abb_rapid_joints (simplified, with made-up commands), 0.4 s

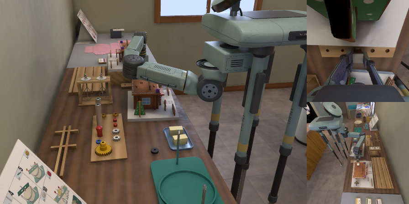R joints 24 98 83 88 82 97 161, 429 -520 60, -1 -1 -100, -100 7 0, 24. Torso joints 602. Base. Camera 739 1022 678, -22 -87 -45, -97 24 1
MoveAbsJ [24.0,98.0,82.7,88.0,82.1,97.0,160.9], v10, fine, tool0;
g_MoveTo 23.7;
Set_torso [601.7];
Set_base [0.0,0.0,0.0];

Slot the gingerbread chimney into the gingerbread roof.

MoveAbsJ [20.2,103.8,77.8,89.9,76.0,101.8,148.5], v200, fine, tool0;
g_MoveTo 0.0;
Set_base [0.0,-0.2,0.0];
